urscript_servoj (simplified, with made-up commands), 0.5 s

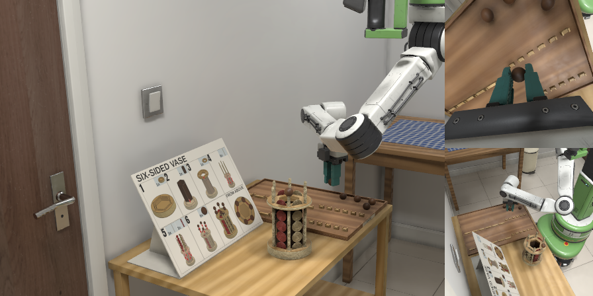R joints -72 55 111 120 -50 -91 -114, 623 -17 106, 1 0 -100, -87 50 -1, 23. Torso joints 547. Base. Camera 30 1780 774, 47 -84 -28, -88 -48 -3
servoj([-1.2491, 0.9660, 1.9366, 2.0860, -0.8745, -1.5880, -1.9888])
rq_move(192)
set_torso([0.547])
set_base([0.000, 0.000, 0.0000])

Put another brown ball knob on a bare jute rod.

servoj([-1.4683, 1.1198, 1.8079, 2.1479, -1.0706, -1.6303, -1.9657])
rq_move(199)
set_base([0.000, 0.000, -0.0002])
